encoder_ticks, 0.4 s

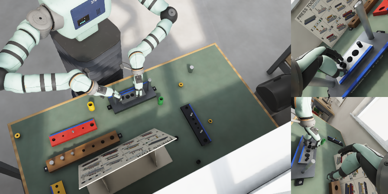R joints 69 81 -72 126 75 -42 49, 446 -179 200, 9 15 -99, 79 59 16, 69, tips 12 -2 104, 20 80 106, 6 81 105. L joints 64 34 -79 105 50 -72 91, 446 -15 54, 0 -6 -100, -89 45 -3, 26, tips 12 -20 104, 21 -59 105, 5 -59 105. Torso joints 326. Base. Camera 896 -439 1229, -30 33 -89, 68 73 4
2830,2973,1231,3481,2897,1573,2609,69,12,-2,104,20,80,106,6,81,105,2781,2432,1148,3240,2619,1232,3079,26,12,-20,104,21,-59,105,5,-59,105,326,0,0,2048

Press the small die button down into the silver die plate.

2829,2973,1231,3481,2897,1573,2609,70,13,-2,104,20,81,106,6,81,105,2782,2432,1149,3242,2618,1228,3081,31,13,-17,104,20,-62,105,5,-61,105,326,0,0,2048
